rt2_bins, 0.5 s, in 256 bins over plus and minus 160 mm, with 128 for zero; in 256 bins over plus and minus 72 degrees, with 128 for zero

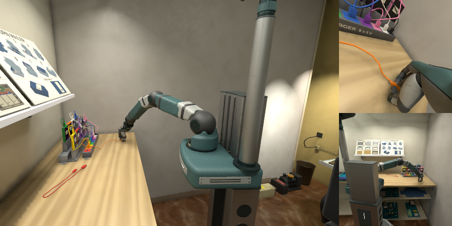R 544 -579 -4, 0 0 -100, 63 -78 0, 0, tips 18 35 106, 19 55 107, 7 44 68. Base. Camera 251 696 501, -6 -98 -20, -100 6 3

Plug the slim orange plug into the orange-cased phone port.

0 128 118 137 109 144 156 255 128 128 128 128 128 128 128 128 127 128 128 128
